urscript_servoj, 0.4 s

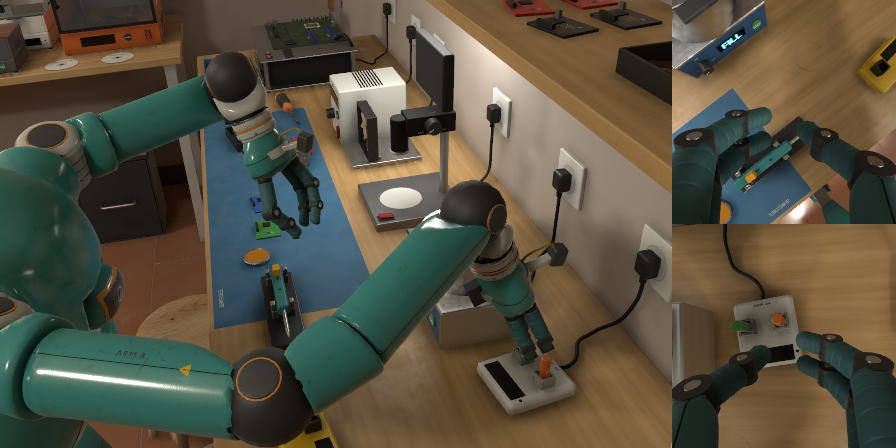R joints 101 51 -47 66 -111 87 -58, 722 -220 133, 38 7 -92, 3 -100 -7, 21, tips 0 -20 146, 12 18 147, -12 18 147. L joints 110 51 -47 117 -92 98 -41, 462 23 212, 30 -25 -92, -65 -76 0, 21, tips 0 20 146, 12 -18 147, -12 -18 147. Torso joints 392. Camera 389 -846 747, 12 84 -53, 98 -19 -7
servoj([1.7638, 0.8966, -0.8187, 1.1440, -1.9431, 1.5138, -1.0190]) # right
rq_move(212) # right
set_thumb([0.000, -0.020, 0.146]) # right
set_index([0.012, 0.018, 0.147]) # right
set_middle([-0.012, 0.018, 0.147]) # right
servoj([1.9221, 0.8921, -0.8144, 2.0351, -1.6091, 1.7042, -0.7234]) # left
rq_move(212) # left
set_thumb([0.000, 0.020, 0.146]) # left
set_index([0.012, -0.018, 0.147]) # left
set_middle([-0.012, -0.018, 0.147]) # left
set_torso([0.392])

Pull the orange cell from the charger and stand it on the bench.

servoj([1.7924, 0.8368, -0.8701, 1.0587, -1.9913, 1.5083, -1.0509]) # right
servoj([1.9317, 0.8590, -0.8428, 2.0259, -1.6145, 1.7211, -0.6765]) # left
